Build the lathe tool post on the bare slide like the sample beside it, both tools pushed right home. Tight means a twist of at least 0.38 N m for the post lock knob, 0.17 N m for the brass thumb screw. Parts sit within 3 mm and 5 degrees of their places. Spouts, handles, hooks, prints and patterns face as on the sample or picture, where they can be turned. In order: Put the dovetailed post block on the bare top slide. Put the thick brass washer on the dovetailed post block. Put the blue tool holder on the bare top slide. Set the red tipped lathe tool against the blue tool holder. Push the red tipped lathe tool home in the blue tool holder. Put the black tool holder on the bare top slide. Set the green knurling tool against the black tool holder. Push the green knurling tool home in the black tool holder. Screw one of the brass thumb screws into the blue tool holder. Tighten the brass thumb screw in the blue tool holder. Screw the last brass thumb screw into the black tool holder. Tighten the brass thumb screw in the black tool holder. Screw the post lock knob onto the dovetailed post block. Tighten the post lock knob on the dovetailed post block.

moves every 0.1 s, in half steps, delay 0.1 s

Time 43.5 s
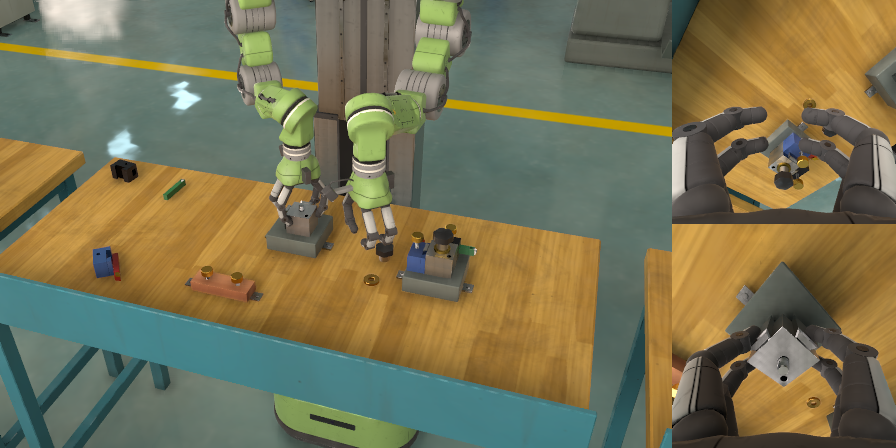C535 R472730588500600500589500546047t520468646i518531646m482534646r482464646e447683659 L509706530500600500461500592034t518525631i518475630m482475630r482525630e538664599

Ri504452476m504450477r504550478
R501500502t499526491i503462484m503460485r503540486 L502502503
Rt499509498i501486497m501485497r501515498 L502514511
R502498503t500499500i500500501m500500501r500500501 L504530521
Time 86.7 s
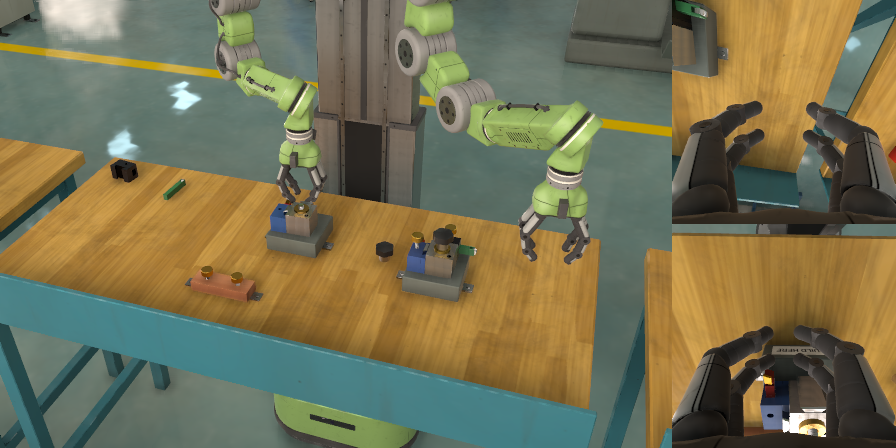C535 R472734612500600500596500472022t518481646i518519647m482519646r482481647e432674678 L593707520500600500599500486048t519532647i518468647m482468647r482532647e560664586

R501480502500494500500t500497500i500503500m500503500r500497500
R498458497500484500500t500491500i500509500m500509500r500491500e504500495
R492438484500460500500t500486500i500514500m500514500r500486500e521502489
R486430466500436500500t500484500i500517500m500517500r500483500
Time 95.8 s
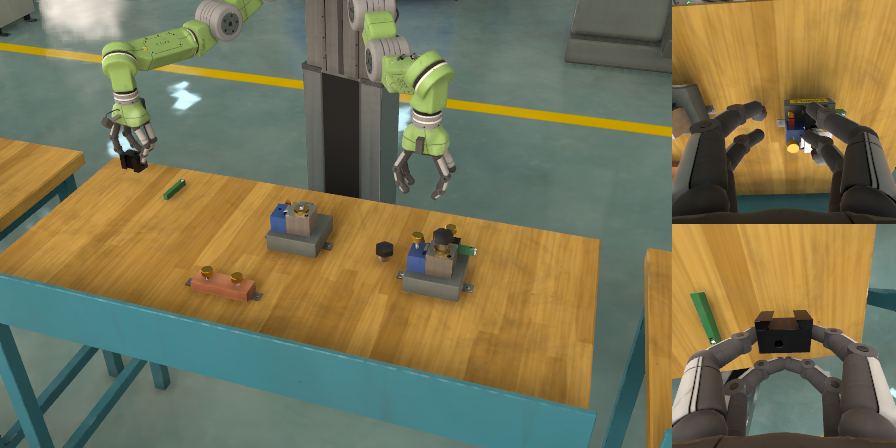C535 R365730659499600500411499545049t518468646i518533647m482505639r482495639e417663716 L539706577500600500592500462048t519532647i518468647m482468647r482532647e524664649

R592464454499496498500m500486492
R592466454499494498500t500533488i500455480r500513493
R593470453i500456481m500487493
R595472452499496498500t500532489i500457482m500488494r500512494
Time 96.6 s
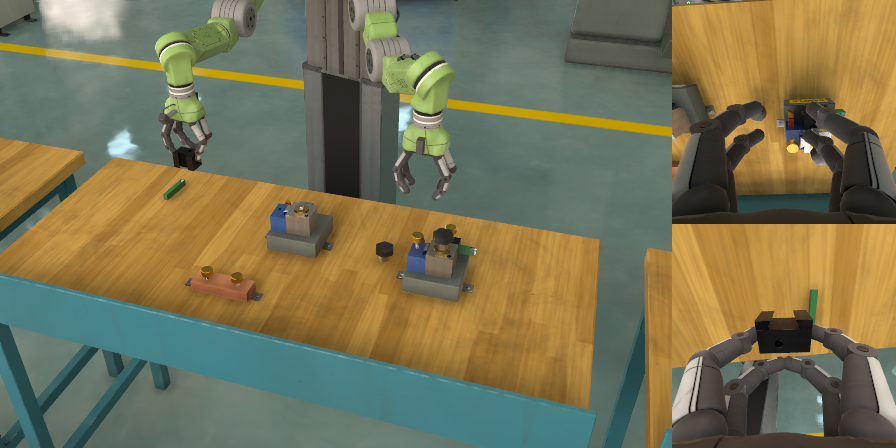C535 R405718638500600501408499539049t518468646i518533647m482506640r482495639e427660712 L539707576500600500592500462048t519532647i518468647m482468647r482532647e524664649

R596484454497496499500
R594484455497496499500
R594486455499496498500
R594488455499494498500t499530490i500459484m500490495r500509495
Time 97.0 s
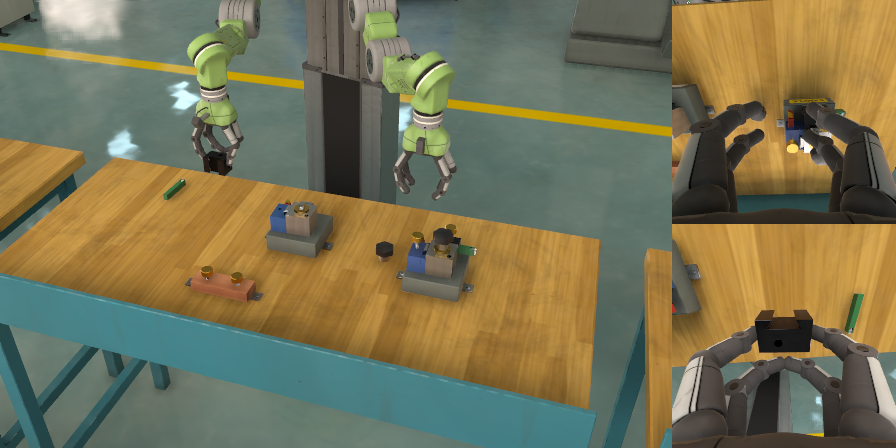C535 R423715629499600500407499537049t519468647i518533647m482506640r482495639e432659704 L539707576500600500592500462048t519532647i518468647m482468647r482532647e524664649

R596490454
R596490454497496499500i500460485m500491496r500508496
R596492454497496499500
R596496454499494498500t500529491i500461485
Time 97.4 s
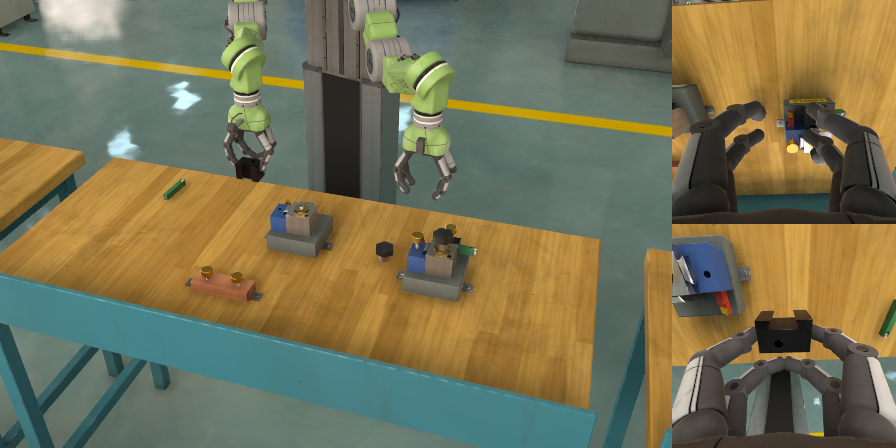C535 R446714617499600501406499533049t518468647i518533647m482506640r482495639e438656694 L539707576500600500592500462048t519532647i518468647m482468647r482532647e524664649

R596498454m500491496
R590500455497496499500t501528491m500492496
R585502459i500461486r500507497
R567504467497498499500
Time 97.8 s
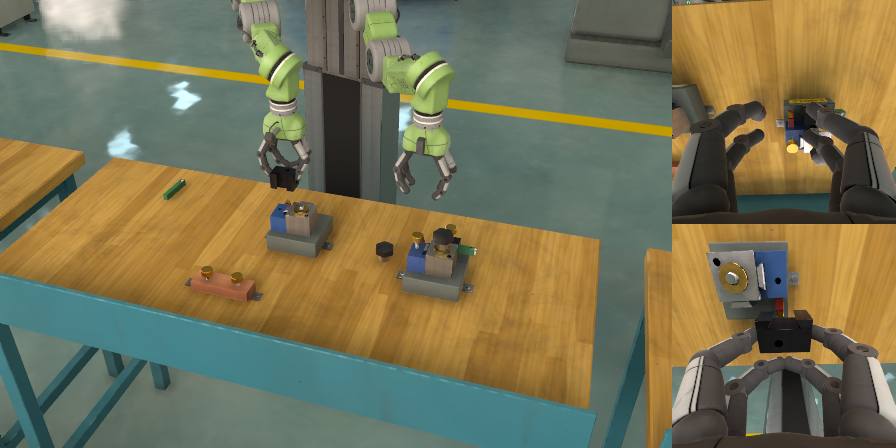C535 R467714607499600501405499530049t518468647i518533647m482506640r482495640e448652681 L539707576500600500592500462048t519532647i518468647m482468647r482532647e524664649

R547504477
R524502490t499527491i500462486m500493496r500506497
hold
hold
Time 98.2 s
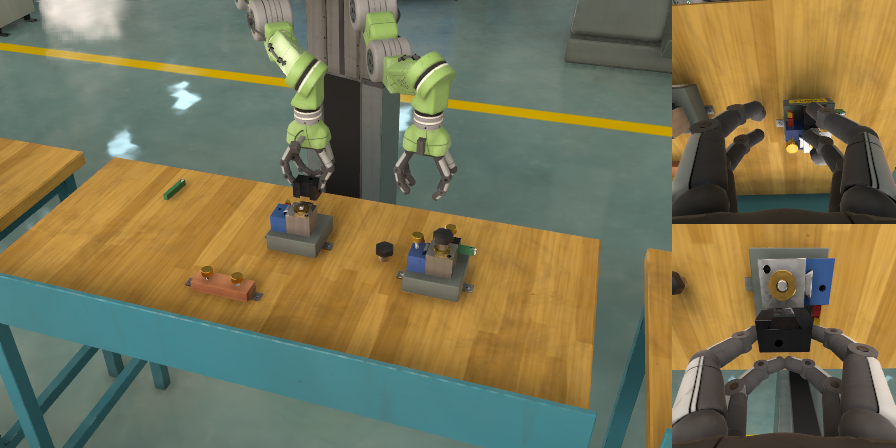C535 R478716601499600501404499529049t519468647i518533647m482506640r482494640e454648674 L540707576500600500592500462048t519532647i518468647m482468647r482532647e524664650

hold
hold
hold
R500502504
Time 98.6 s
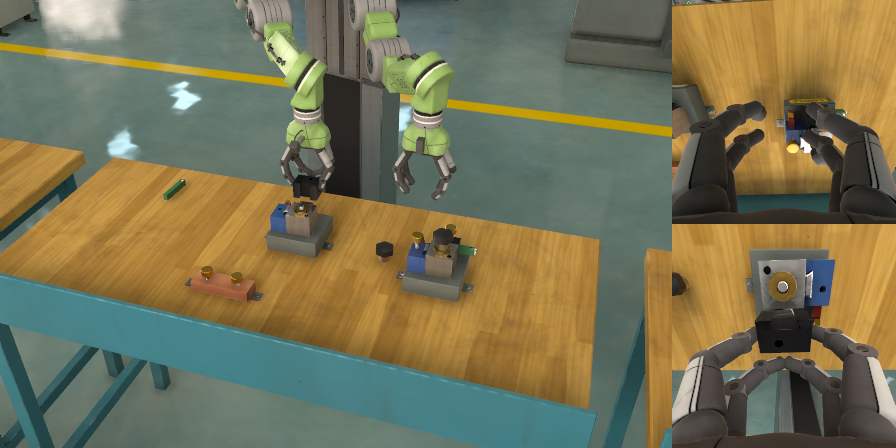C535 R478716601500600500404500529049t518468647i518534647m482506640r482494640e454648675 L539707576500600500592500462048t519532647i518468647m482468647r482532647e524664650

R501506506
R500510507
R500510504497500499500
R499510503
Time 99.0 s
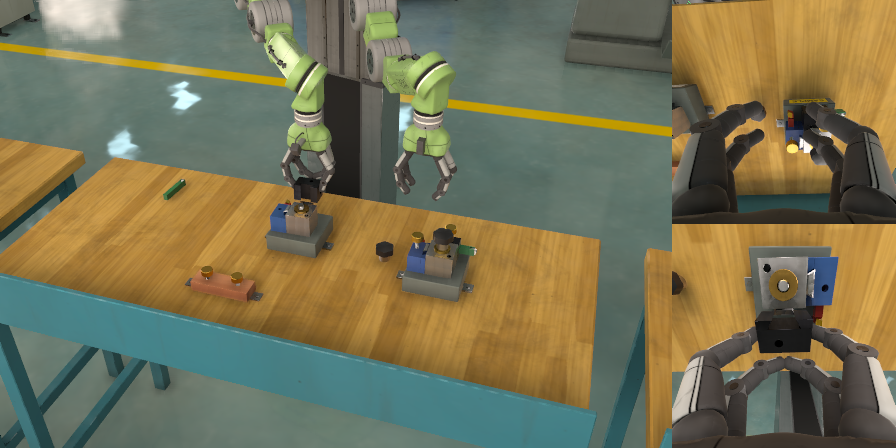C535 R478718601500600501404499529049t518468647i518534647m482506640r482494640e454649675 L540707576500600500592500462048t519532647i518468647m482468647r482532647e524664649

R499508503
R498504501
hold
hold
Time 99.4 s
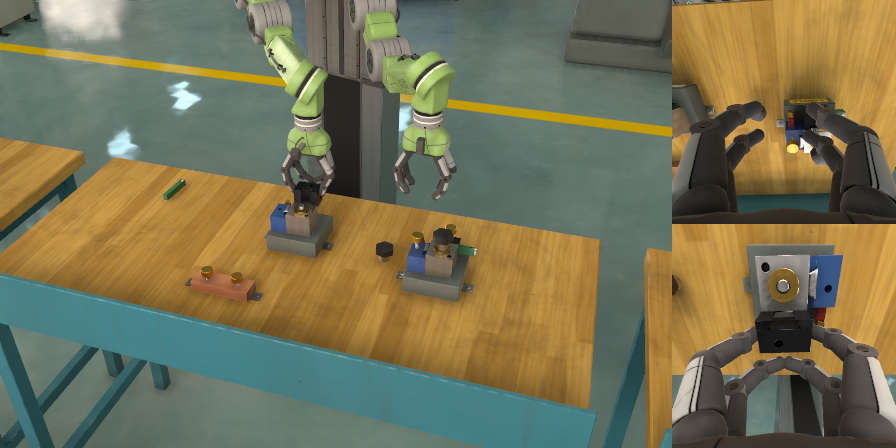C535 R478720601500600500404500529049t518468647i518534647m482506640r482494640e454650675 L539707576500600500592500462048t519532647i518468647m482468647r482532647e524664649

hold
hold
hold
R499494506
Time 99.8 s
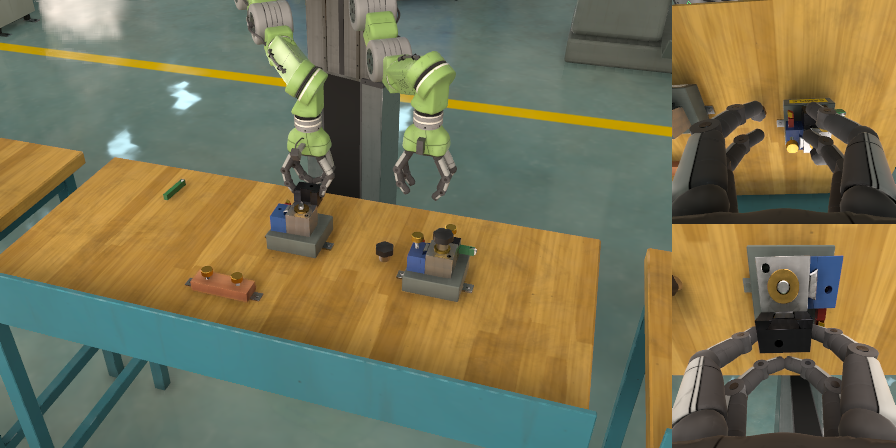C535 R478720601500600500404500529049t518468647i518534647m482506640r482494640e454650675 L539707576500600500592500462048t519532647i518468647m482468647r482532647e524664649

hold
hold
hold
R499508503
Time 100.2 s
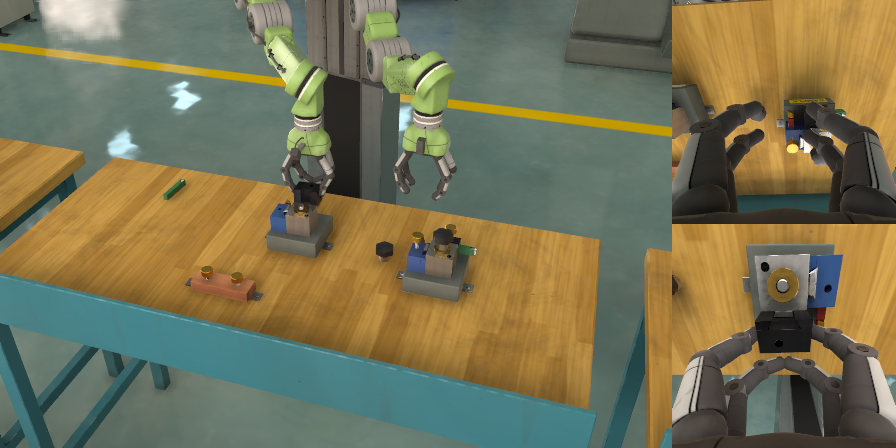C535 R478720601500600500404500529049t518468647i518534647m482506640r482494640e454651675 L539707576500600500592500462048t519532647i518468647m482468647r482532647e524664649

R499522503
R499532506
R499532503
R499532503
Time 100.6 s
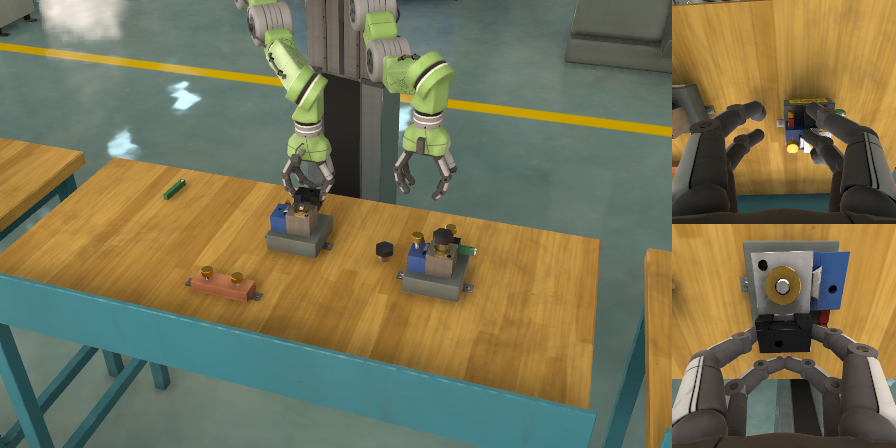C535 R478725601500600500404500529049t518468647i518533647m482506640r482494640e454652675 L539707576500600500592500462048t519532647i518468647m482468647r482532647e524664649

R499528503
R498514504
hold
hold
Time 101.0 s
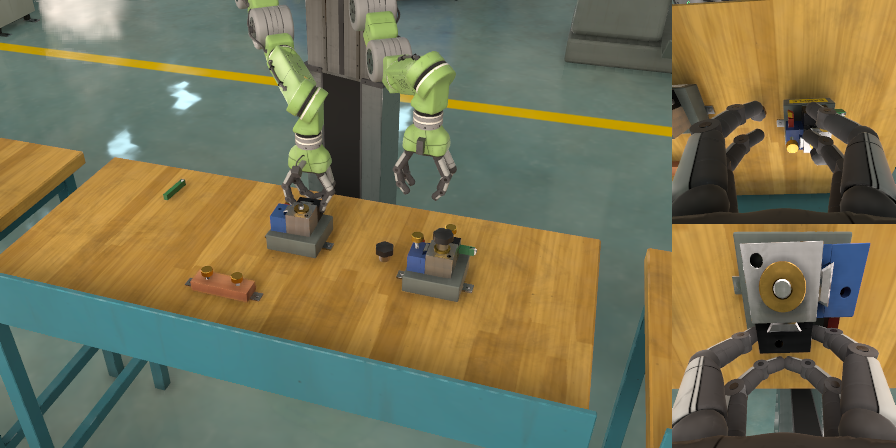C535 R478731601500600500404500529049t518468647i518534647m482506640r482494640e454653674 L539707576500600500592500462048t519532647i518468647m482468647r482532647e524664650

hold
R500498504500500500500t500514497i500480495m500496498r500503498
Rt500501500i500499500m500499500r500501500
Rt500499500i500501500m500501500r500499500
R498494504t500498500i500501500m500502500r500499500 L496498505
R498478504t500498500i500501500m500502500r500498500 L481500507
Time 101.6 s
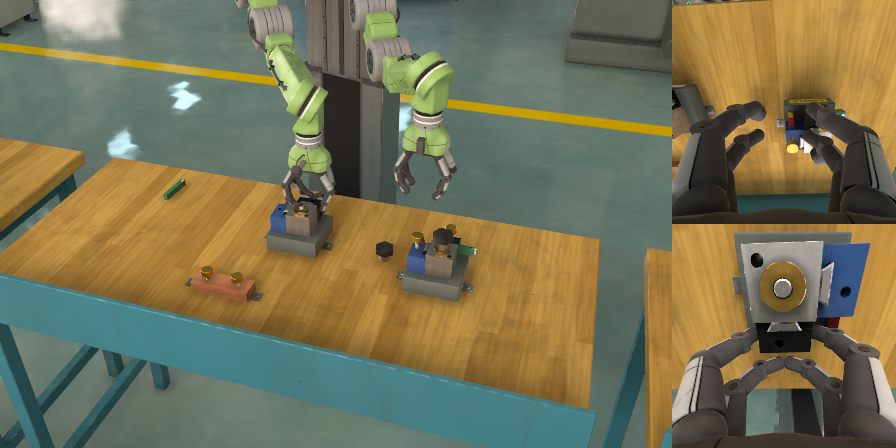C535 R478731601500600500404500529053t518467647i518536647m482507641r482493640e454653674 L539707576500600500592500462048t519532647i518468647m482468647r482532647e524664649

R496460505t500498500i500502500m500503500r500497500e497484502 L457502510e495504503
R476448515500502500500t500493500i500508500m500516504r500483504 L432504516
R452448525500504500500t500489499i500511499m500529505r500471505 L411506520
R426458537500506500500t500492499i500507499m500527505r500473505 L398508526
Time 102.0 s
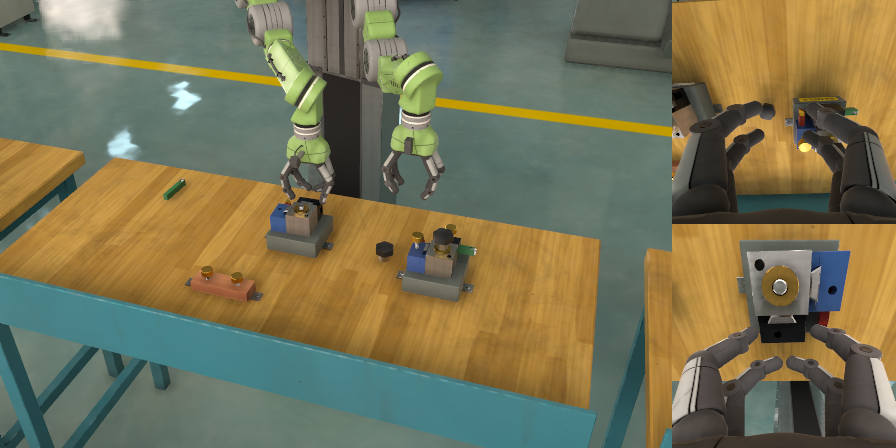C535 R476724602500600499405500530060t518463647i518539647m482512641r482488641e453651676 L531707578500600500592500462048t519532647i518468647m482468647r482532647e521665652

R408466546502506499500t500498500i500502500m500519503r500481503 L392506527
R401474550503508501500t500502500i500498500m500509501 L394508531
R400476548501508502500i500497500m500504500 L396508530
R400480548501508502500m500502500r500498500 L399510530
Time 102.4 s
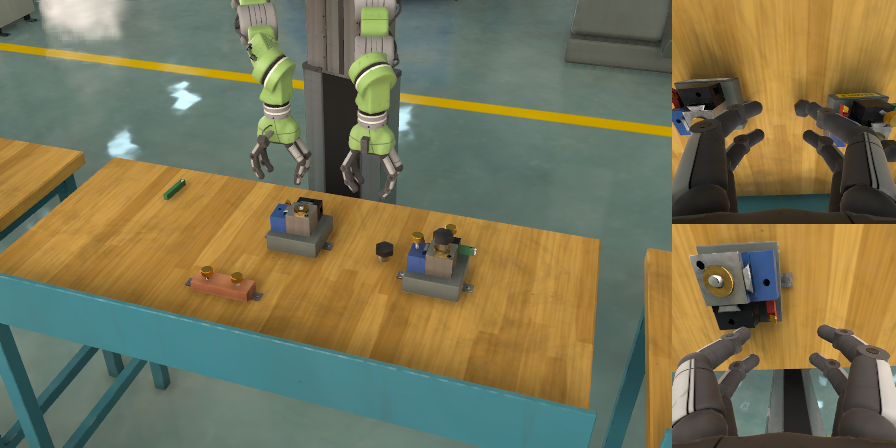C535 R459716610501600499406501534072t518456647i518545647m482540647r482460647e443656687 L509709583501600500592499462048t519532647i518468647m482468647r482532647e515666658

R399484549503506501500i500498500 L398510533501502502500
R399486549503506501500m500501500 L398512538
R396486549501508502500r500499500 L398510538
R397488550501508502500 L398510540
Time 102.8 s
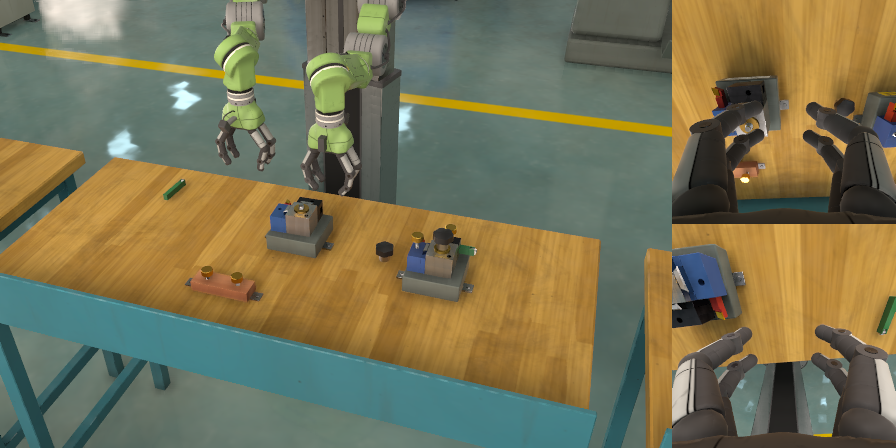C535 R441713619501600499408501538069t518457646i518543647m482541647r482459647e435657697 L490712589501600500592499461048t519532647i518468647m482468647r482532647e510666662

R397490550501508502500 L399510542
R397490550501508502500 L400512544
R399490549501508502500 L401512545
R399492549503506501500e476486522 L404512546e470508497
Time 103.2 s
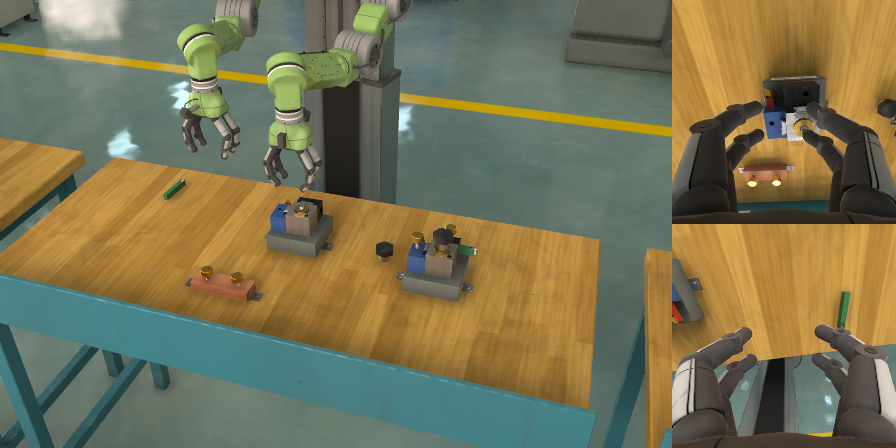C535 R416710630500600499410501545069t518457646i518542647m482542647r482458647e429658706 L466715598501600500592499461048t519532647i518468647m482468647r482532647e506665663

R398492548503506501500e485490510 L405514548e467506497
R398492548501508502500e475502513 L406514550
R399494549501508502500 L405514552
R400494548501508502500 L406514554501502502500
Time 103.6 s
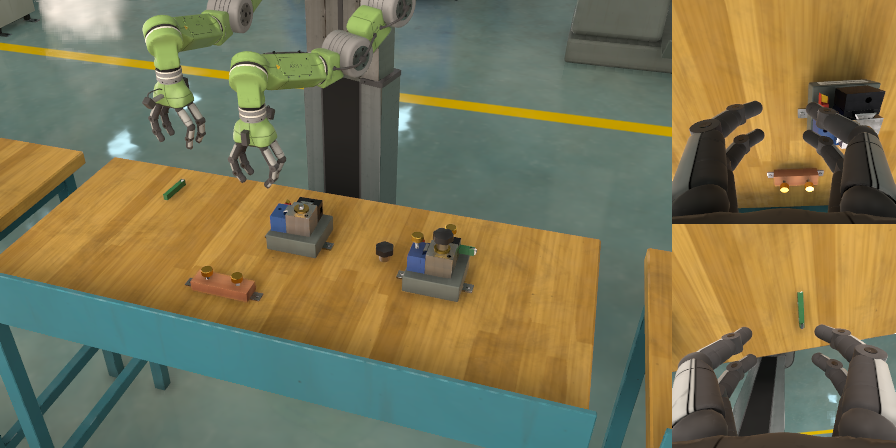C535 R395708640501600500413501549069t518457646i518542647m482542647r482458647e424657711 L446718608501600500592499461048t519532647i518468647m482468647r482532647e499666663

R400492548501508502500 L409514555
R400494548501508502500 L410518556
R400496548501508502500 L411518558
R402496547501506502500 L414518559
